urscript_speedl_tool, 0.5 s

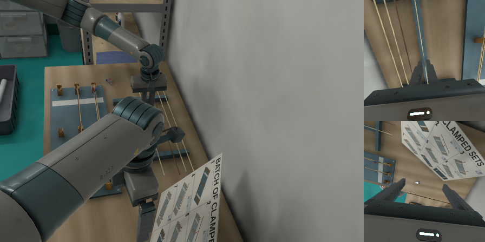R -24 615 357, 0 100 0, 41 0 -91, 128. L -25 867 945, 0 100 0, -96 0 -28, 15. Base. Camera 917, 9 69 72, 99 -14 0

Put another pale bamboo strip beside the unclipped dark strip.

speedl(in_tool([0.000, 0.000, 0.000, 0.00, 0.00, 0.00]), a=5) # right
rq_move(0) # right
speedl(in_tool([0.000, 0.001, 0.018, 0.00, 0.00, 0.00]), a=5) # left
rq_move(224) # left
set_base([0.000, 0.000, 0.000])
